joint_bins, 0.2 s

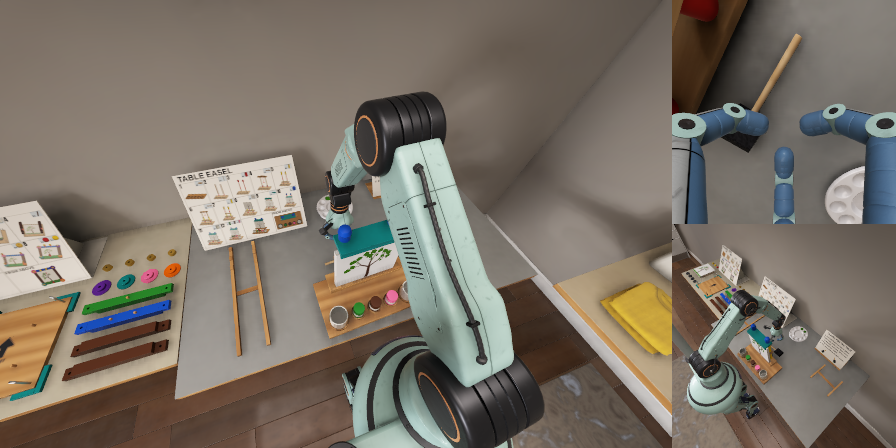R joints -3 45 98 4 42 -7, 475 39 863, -16 4 -99, 98 12 -16, 31, tips 0 -23 133, 20 12 132, -20 12 133. Torso joints 318. Base. Head -17 53. Camera 39 188 1562, 58 -18 -79, -30 -96 0

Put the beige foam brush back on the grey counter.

128 122 110 127 152 130 55 128 128 128 128 128 128 128 128 128 128 128 128 128 128 128
